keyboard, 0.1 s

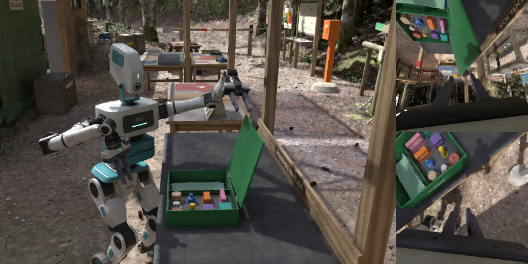R -313 736 1463, 26 97 2, -64 19 -74, 24. L 218 465 1685, 17 48 -86, 96 11 25, 50. Base. Camera 903, 0 33 94, 100 -1 0

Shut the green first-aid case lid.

L> d2 s1 k1
